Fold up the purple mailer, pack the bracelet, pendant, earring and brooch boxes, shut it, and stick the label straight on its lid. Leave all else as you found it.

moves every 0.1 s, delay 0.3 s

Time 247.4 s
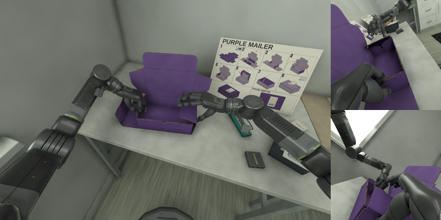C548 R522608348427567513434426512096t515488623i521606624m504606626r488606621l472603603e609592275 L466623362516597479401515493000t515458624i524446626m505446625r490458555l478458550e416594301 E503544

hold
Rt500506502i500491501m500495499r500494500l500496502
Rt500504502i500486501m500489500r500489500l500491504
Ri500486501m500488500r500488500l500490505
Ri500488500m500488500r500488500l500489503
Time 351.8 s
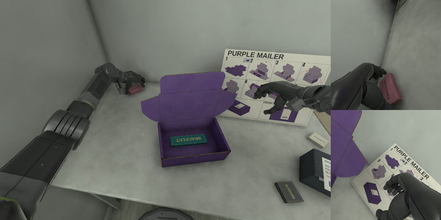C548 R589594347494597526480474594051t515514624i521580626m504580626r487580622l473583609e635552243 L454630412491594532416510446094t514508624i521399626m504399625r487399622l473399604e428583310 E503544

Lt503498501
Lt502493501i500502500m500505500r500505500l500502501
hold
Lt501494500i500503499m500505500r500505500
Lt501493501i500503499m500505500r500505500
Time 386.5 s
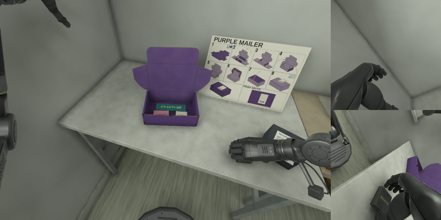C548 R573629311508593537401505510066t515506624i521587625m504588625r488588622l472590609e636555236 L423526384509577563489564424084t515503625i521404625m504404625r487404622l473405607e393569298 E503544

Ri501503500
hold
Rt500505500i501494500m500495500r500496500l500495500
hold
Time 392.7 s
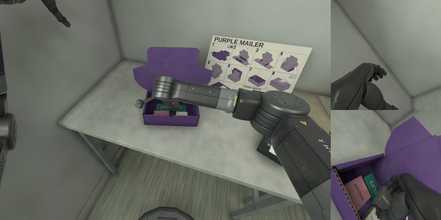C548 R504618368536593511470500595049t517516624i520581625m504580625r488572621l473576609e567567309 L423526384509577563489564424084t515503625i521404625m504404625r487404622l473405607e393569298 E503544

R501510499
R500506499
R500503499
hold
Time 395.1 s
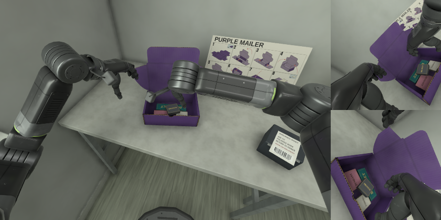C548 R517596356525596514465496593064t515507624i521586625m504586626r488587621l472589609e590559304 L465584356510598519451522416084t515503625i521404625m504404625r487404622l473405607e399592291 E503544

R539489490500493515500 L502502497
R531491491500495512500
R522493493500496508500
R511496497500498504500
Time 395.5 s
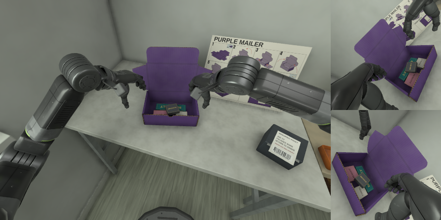C548 R533591351501599516456486589064t515507624i521586625m504586626r488587621l472589609e613562286 L469590353509598516447518417084t515503625i521404625m504404625r487404622l473405607e400594290 E503544

hold
hold
hold
R500499498500500500500
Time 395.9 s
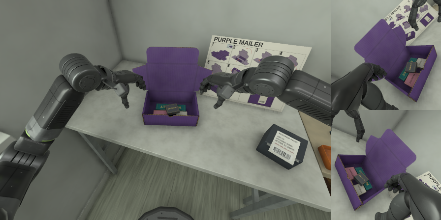C548 R539590350492598516454482587064t515507624i521586625m504586626r488587621l472589609e619562279 L469590353509598515447518417084t515503625i521404625m504404625r487404622l473405607e400594290 E503544

hold
hold
L501499499
hold
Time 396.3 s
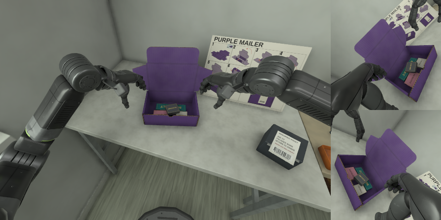C548 R539590350492598516454482587064t515507624i521586625m504586626r488587621l472589609e619562279 L469590353509598516447518417084t515503625i521404625m504404625r487404622l473405607e400594290 E503544

hold
hold
R499491501501503501500t500505500i500494500m500494499r500494500l500495500e499495502 L500500499500504500500t500496500i500505500m500505500r500506500l500505502
R499483503503506501500t500511500i500489500m500488499r500488500l500489500e498492504 L500500500500508501500t500490500i500511500m500511500r500511500l500511502
R498472506506509501500t500512500i500488500m500488500r500488500l500489500 L501501502501512502500t500490500i500511500m500512500r500512500l500512502
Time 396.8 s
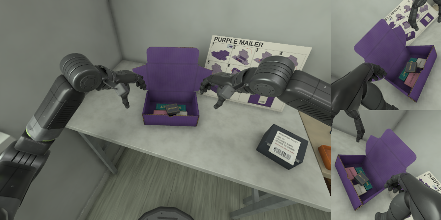C548 R539590350492598516454482587064t515507624i521586625m504586626r488587621l472589609e619562279 L469590353509598515447518417084t515503625i521404625m504404625r487404622l473405607e400594291 E503544

R497466508508512502500t500511500i500489500m500489500r500489500l500490500 L502502502501515503500t500491500i500511500m500512500r500512500l499511500
R496460510509514502500t500508500i500495500m500495500r500495500l500496500 L502503502501517503500t500491500i500511500m500512500r500512500l499511500
R495458512509515502500t500503500i500496500m500496500r500496500l500496500 L502503503502518503500t500491500i500512500m500512500r500512500l500504500
R490456516510515502500t500499500i500499500m500499500 L503502503502519503500t500491500i500505500m500505500r500505500l500505500
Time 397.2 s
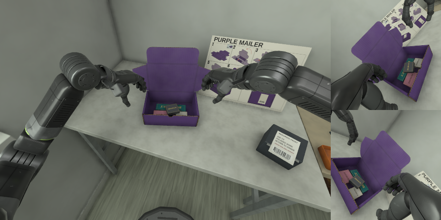C548 R539582352493597522464477590041t515518624i521574625m504574625r488575621l473577609e617559282 L470591354509598515437517425063t515493625i521415626m504415625r487416622l473417609e400593291 E503544

R485458522510514502500t501505499i500496500m500498500e474482527 L503502503502520503500t500490500i500506500m499505500r500504500
R479465529509511500500t500502500i500499500m500499500 L502503503501519503500t500498499m500502499
R473473533508507499500t501504500i500498500m500499500 L502503503501519503500t500492498i500508499m500505499
R467483536506503498500t500499500i500501500 L502502503502519503500t500498500i500501500m500501500
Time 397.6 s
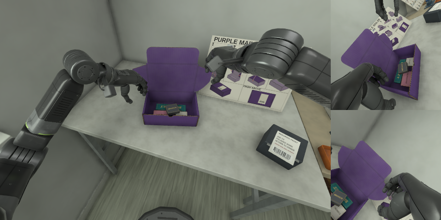C548 R536565359495593536484464592032t515523624i521569625m504569625r488570621l473572610e609553291 L471592355508599515418515445040t515482625i521427626m504427626r488427622l472426609e400591293 E503544

R465489538505500498500 L503502503502519503500t500492499i500503499m500501500
R466494537504499497500m500501500 L503503502502519504500t500500501i500497500m500499500
R470495533504498497500 L503502502502519504500m500499500
R476496526504498498500e473494511 L503502502501519503500
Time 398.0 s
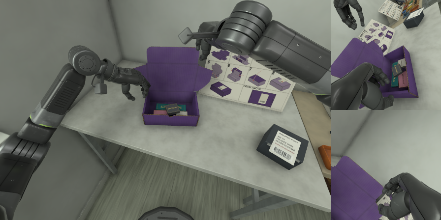C548 R524554374500589545492455589027t515526624i521568625m504568625r488570621l473572610e593548302 L472593357508599515405512470029t515476624i521432625m504431625r488429622l472427609e403589296 E503544

R483497518 L504502502501519503500t500501500
R491498509 L504503502502519504500
L504503503502519504500
L503504503501518503500
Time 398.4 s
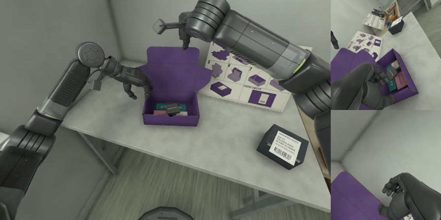C548 R513553387502587549488451587029t515525624i521569625m504569625r488570621l473572610e581546307 L473595358507599514400508497031t515476625i521430625m504430625r488429622l472427609e407586300 E503544

L504506502501516503500
L502513501501510502500
L501519499501505501500
L500515499
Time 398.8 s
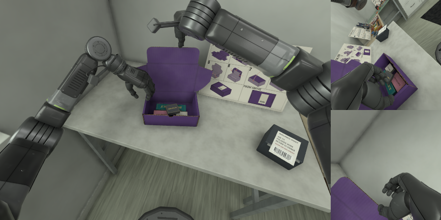C548 R511553389502587550488451586029t515525624i521569625m504569625r488570621l473572610e580546308 L474597359506599515403503524031t515476624i521430625m504430625r488429622l472427609e412583304 E503544

R500499499 L500505499500500500500
hold
hold
hold
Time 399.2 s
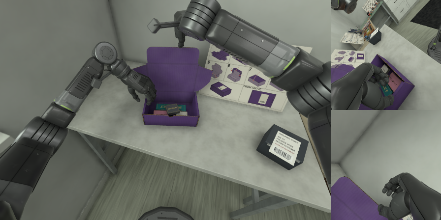C548 R511553389502587550488451586029t515525624i521569625m504569625r488570621l473572610e580546308 L475603360506599515405501531031t515476624i521430625m504430625r488429622l472427609e413585303 E503544

R501506499 L500505499
R501513499 L500512499
R501518498 L500517499
R501517498 L501518499
R500517498 L500518498
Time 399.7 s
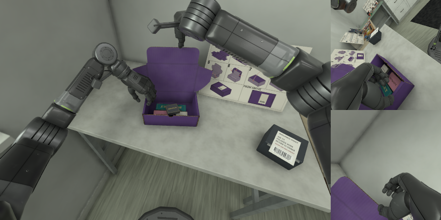C548 R511555389502587550488451586029t515525624i521569625m504569625r488570621l473572610e581548308 L475605360506599515405501531031t515476624i521430625m504430625r488429622l472427609e413586303 E503544

R500515498 L500518498
R500509498 L500517498
L501515498
R501499499 L501509499
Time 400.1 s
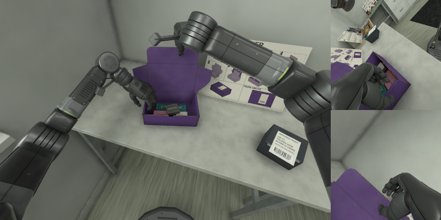C548 R511562388502587550488451586029t515525624i521569625m504569625r488570621l473572610e582553307 L474613360506599515405501531031t515476624i521430625m504430625r488429622l472427609e412589301 E503544

hold
hold
hold
Rt500504500i500495500m500495500r500496500l500495500 Lt500495500i500504500m500504500r500505500l500505500
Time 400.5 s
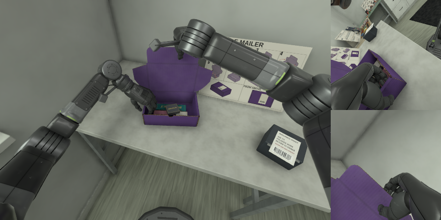C548 R511564388502587550488451586029t515525624i521569625m504569625r488570621l473572610e582553307 L475618360506599515405501531031t515476624i521430625m504430625r488429622l472427609e413591300 E503544

hold
Rt500504500i500495500m500495500r500496500l500495500 Lt500495500i500504500m500504500r500505500l500505500
Rt500504500i500495500m500495500r500496500l500494500 Lt500495500i500504500m500504500r500505500l500505500
Ri500495500m500495500r500496500l500494500 Lt500496500i500504500m500504500r500505500l500505500
Rt500503500i500494500m500495500r500496500l500494500 Lt500496500i500504500m500504500r500505500l500505500
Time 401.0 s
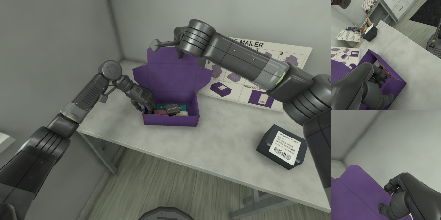C548 R511564388502587550488451586021t515528624i521564625m504564625r488566621l473567610e582553307 L475618360506599515405501531022t515471624i521434625m504434625r488434622l472432609e413591300 E503544

Rt500503500i500494500m500495500r500496500l500494500 Lt500496500i500504500m500504500r500505500l500505500
Rt500504500i500494500m500495500r500496500l500494500 Lt500495500i500504500m500504500r500505500l500505500
Rt500504500i500494500m500495500r500496500l500494499 Lt500495500i500504500m500504500r500505500l500505500
Rt500502500i500497500m500495500r500496500 Lt499500500i500501500m500505500r500505500l500505500
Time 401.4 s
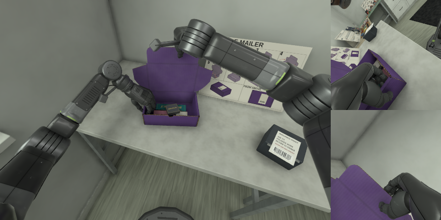C548 R511564388502587550488451586010t515532624i521557626m504558625r488560621l472559610e582553307 L475618360506599515405501531012t515466625i521439625m504439625r487441622l472439609e413591300 E503544

R500499499t500506498i500495498m500499499r500493500l500496500 Li501500500m500505500r500505500l500505500
Rt502520493i499488495m500497498r500492500 Lm500505500
Rt504531486i498483492m500494496 Lt500492498i500504499m500501500r500501500l500501500
Rt504533484i498483492m500493496l501497499 Lt502478492i499511496m500503497
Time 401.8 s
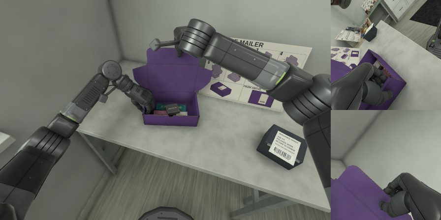C548 R511564388502587550488451586005t515533625i521554626m504552625r488555621l472553609e582553307 L475618360506599515405501531009t515466625i521440626m504444625r487447622l472445609e413591300 E503544

Rt504532484i500482492r500498500 Lt504467485i499516494m500506496
R501497499501500500500t504531485i501482492m501494497r501495498l502497499 Lt504466483i499519492m501509495
R501498495504500499500
R500500488509500499500i497483492r501495498l500497499 Li498520491m501510495
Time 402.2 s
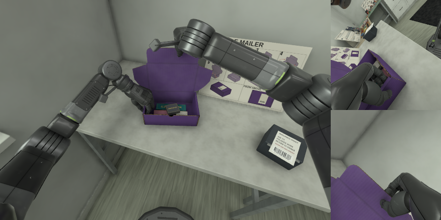C548 R511564388502587549488451587000t516538623i522551625m504550623r487550622l472551610e582553307 L474619360506599515405501531004t516462624i521441625m504445625r487448622l472446609e413591300 E503544

R500503483515500499500
R500506483518500500500e512517494
R500508485520501500500e510519494
R500511488520501499500
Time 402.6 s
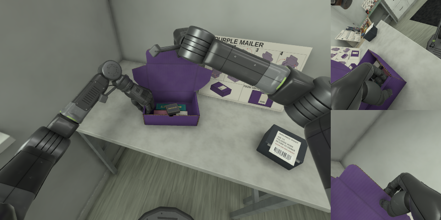C548 R511565385503581559487442581000t517538623i522551625m504550623r488548622l472551609e585556306 L474618360506599515405501530004t517462624i524441626m505445625r487448622l472446609e413591299 E503544

R500515490520500499500
R500518491520500499500
R500520493520500499500t501529485r501494497l501497499
R500522496519501499500e498526494
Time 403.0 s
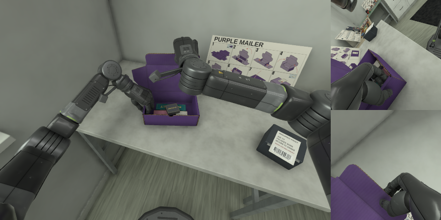C548 R511566381503561579487422561000t517538623i522551625m504550623r487548622l472551609e588564304 L474618360506599515405501530004t517462624i524441625m505445625r487448622l472446609e413591300 E503544

R500524498519501499500e496524494
R500524500519500500500t501528486i497481491l500499500e494524494
R500524502518500500500e492522495
R501523505516500499500
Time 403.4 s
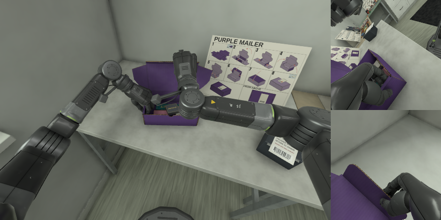C548 R511572379505536593486408537000t516539623i522552626m504550623r487548622l473548609e588574301 L474618360506599515405501530004t517462624i524441625m505445625r487448622l472446609e413591300 E503544

R501521508514500499500
R501520511512500499500
R500517510509500499500
R500513507506500499500
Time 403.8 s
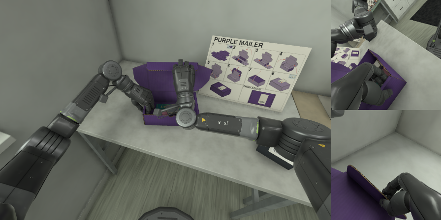C548 R511578381504512599485402513000t517539623i523552626m504550623r487546621l473548609e585582300 L475619360506599515405501530004t517462624i524441625m505445625r487448622l472446609e413591300 E503544

R500506501500500500500
R500496492494500500500
R500487487488501500500
R500482486483501501500e516486500
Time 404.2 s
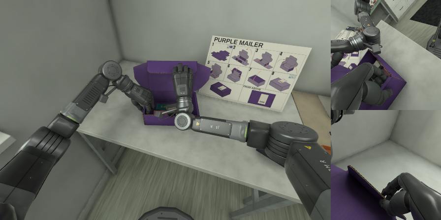C548 R511581384504501600485401502000t517538624i523552626m504550623r487546621l473548609e581584300 L475619360506599515405501530004t517462624i524441625m505445625r487448622l472446609e413591300 E503544

R500480489481500501500
R500481491481500500500m500496499
R500485493486500500500 Lt501468484i496521491
R500492496493500500500
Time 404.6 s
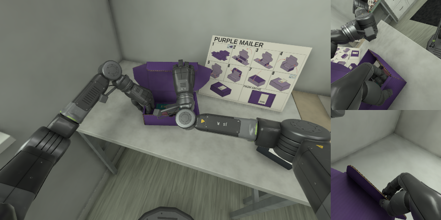C548 R511575379504522598486404522000t517538624i523551625m504549623r487546621l473548609e587579300 L475618360506599515405501530004t517462624i524441625m505445625r487448622l472446609e413591300 E503544

hold
Li490521490m500507497
hold
hold
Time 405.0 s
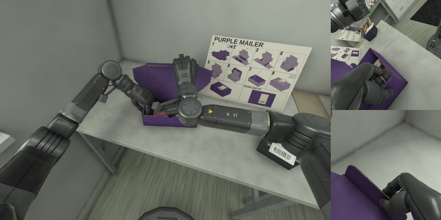C548 R511572377505534594485407535000t517538623i523551625m504549623r487546621l473548609e589576300 L474618360506599515405501530003t520463624i530442625m505447624r487448622l472446609e412591300 E503544

Li497520491m500508496
Rt500516494i498491496m500498499r501498499
Rt501500500i500499500m500499500r500499500
Rt500499500i500501500m500501500r500501500l500501500 Lt499469485i501519492m500509495
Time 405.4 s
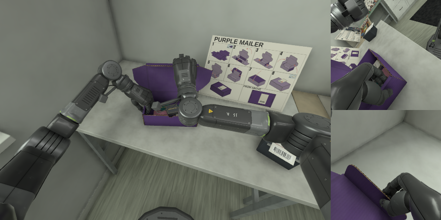C548 R511572377505534594485407534000t517538623i523551625m504549624r487547621l473548609e589576300 L474618360506599515405501531003t518461624i520442625m505446625r487448622l472446609e413591300 E503544

Rt500499500i500502500m500502500r500502500l500502500
Rt500499500i500502500m500503500r500503500l500503500
Rt500498500i500503500m500503500r500503500l500503500
R500499499t499492500i500511500m500510501r500512500l499513501 Lt498469484i500520491m501510495
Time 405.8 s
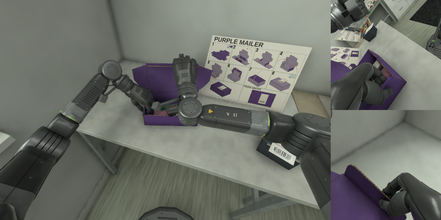C548 R511572377504534594485407534001t517536624i523553626m504551624r487548621l473549609e589576300 L474618360506599515405501531003t518461624i520442625m504446625r487448622l472446609e413591300 E503544

Rt499487500i500517499m500513501r500518501l499517501
Rt499484500i499518499m500517501r500519501l499521500
Rt499490501m500514501r500511500l500511500 Lt496469484
Rt499495500i499505500r500509499l500510499
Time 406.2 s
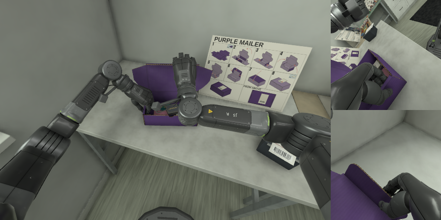C548 R510572377504534594485407535019t516528624i523564626m504561625r487560622l473561610e588576300 L475618360506599515405501530003t519461624i523441625m503446624r487448622l472446609e413591300 E503544

Rt500499500m500504500
Rl500504500
hold
Lt494469484
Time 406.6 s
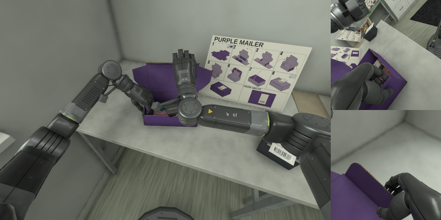C548 R510572377504534594485407534041t515518624i521575625m504574625r487575621l472577609e588576300 L475618360506599515405501530003t519461624i524442625m503446624r487448622l472446609e413591300 E503544

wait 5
R500497494
R500494485 Lt493469484i496521490
R503491476499500501500e509497497
R510491472496499501500e516494494
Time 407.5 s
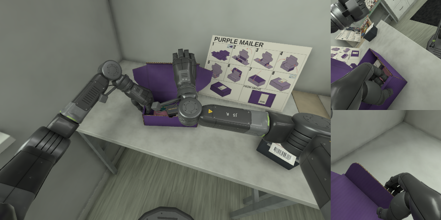C548 R510572377504534594485407534042t515518624i521575625m504575625r487576621l472578609e589576300 L475618360506599515405501530003t519461624i524442625m503446624r487448622l472446609e413591300 E503544

R523494475492498502500e527492487 Li501520491m502511494r501504498
R538499483487498504500e540488478
R549502489483497505500e548483470
R552504491482496505500e549480464 Lt493469484m500510495r500504498
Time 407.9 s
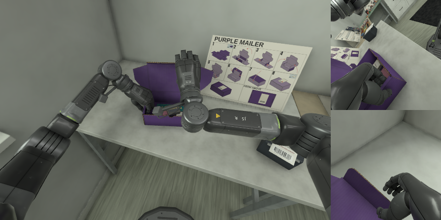C548 R515569367502540592486409540042t515518624i521575625m504575625r487576621l472578609e595574297 L475618360506599515405501531003t516461624i520442625m503445625r487448622l472446609e413591300 E503544

R548505494482497506500e543479464
R543504498482498508500
R535503502482499510500
R528503506484499511500
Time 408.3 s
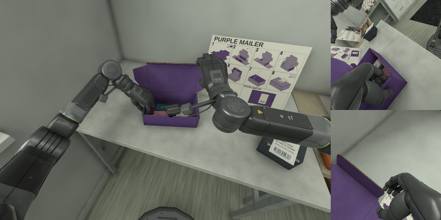C548 R534572363495561579490421560042t515518624i521575625m504575625r487576621l472578609e614567283 L474618360506599515405501530003t517462624i523442625m504446624r487449621l472446609e412591300 E503544

R520501511485500512500
R513501514486502513500
R508500517486502514500
R506502517487502514500
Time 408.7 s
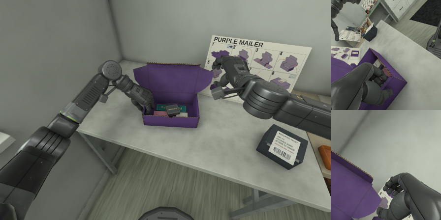C548 R546575365483576562501437578042t515518624i521575625m504575625r487576621l472578609e622561275 L474618360506599515405501530003t517462624i523442625m504446624r487449621l472446609e412591300 E503544

R507501518487503514500
R506501518487503514500e495494508
R506501518487503514500e495493508 Lt492469484m501510495r501503499
R507502517487503514500e494494509
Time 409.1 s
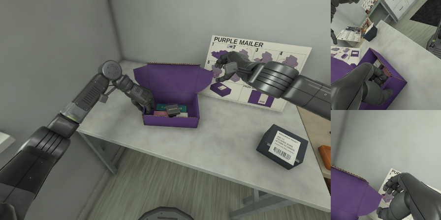C548 R549576372469582547515455588042t515518624i521575625m504575625r487576621l472578609e621559277 L474618360506599515405501530003t517462624i523442625m504446624r487449621l472446609e412591300 E503544

R506502517487503514500
R506502516488502513500
R505501514490502511500
R504501510492502509500
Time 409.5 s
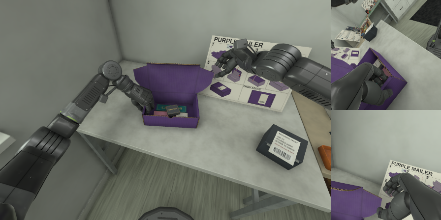C548 R551577379453582533526477594042t515518624i521575625m504575625r487576621l472578609e618557281 L474618360506599515405501530003t517462624i523442625m503446624r488449622l472446609e412591300 E503544

R502500506495501506500 Lt491469484i497520491
hold
Li494521490
hold
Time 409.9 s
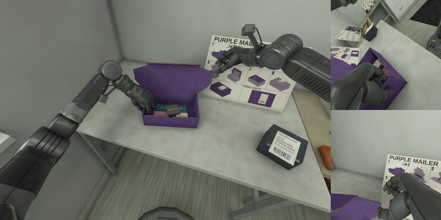C548 R553578384443578524529492595042t515518624i521575625m504575625r487576621l472578609e616556283 L474618360506599515405501530003t517462624i525442625m503446624r488449622l472446609e412591300 E503544

hold
Lt495466483i494517491r501506497
R500499499
L500498499500499500500t498467484i498516493r501507496
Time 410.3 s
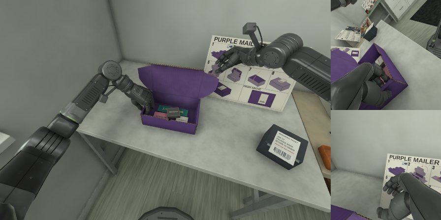C548 R553578384443578524529493595042t515518624i521575625m504575625r487576621l472578609e616557284 L474619360506599515405501530004t513464625i525445624m503446625r487447622l472446609e412591300 E503544

L500497500500497500500t501467484i502514494r502509496l501502499
L500497500500495500500
L500498501500494500500t502467485i498516493r502508496l500502500
L500498501501493500500
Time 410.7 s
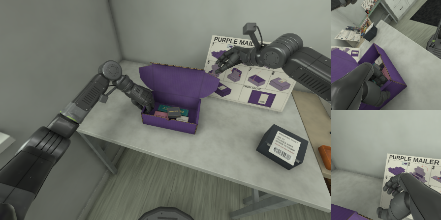C548 R553578384443578524530493595042t515518624i521575625m504575625r487576621l472578609e616557283 L475618360505599515404501529004t510464624i522445624m503445625r487446622l472446609e412591300 E503544

L500498501501492499500t503467484i499515493r501508496l499501500
L500498501500493499500
L501498501500493500500
L501499501500494500500
